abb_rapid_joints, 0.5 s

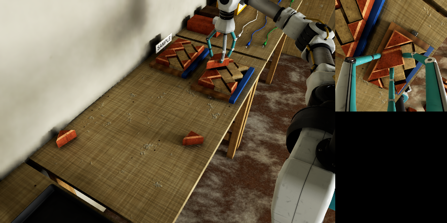R joints 94 75 -70 68 -100 102 -13, 554 -596 97, 1 -5 -100, -100 -9 -1, 60, tips 0 -42 200, 38 23 200, -18 13 201. Torso joints 233. Base. Camera 110 427 774, 43 -59 -69, -81 -59 0
MoveAbsJ [93.5,74.6,-70.0,68.3,-99.9,102.2,-13.2], vmax, fine, tool0;
g_MoveTo 59.8;
Set_thumb [0.0,-42.0,200.0];
Set_index [38.1,23.1,200.0];
Set_middle [-18.4,12.7,201.2];
Set_torso [233.2];
Set_base [0.0,0.0,0.0];

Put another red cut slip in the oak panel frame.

MoveAbsJ [94.9,80.5,-70.8,82.8,-111.2,102.2,-7.9], vmax, fine, tool0;
g_MoveTo 44.7;
Set_thumb [0.0,-22.4,196.8];
Set_index [20.5,10.6,197.0];
Set_middle [-2.9,-1.1,195.4];
Set_base [0.0,-0.2,0.0];
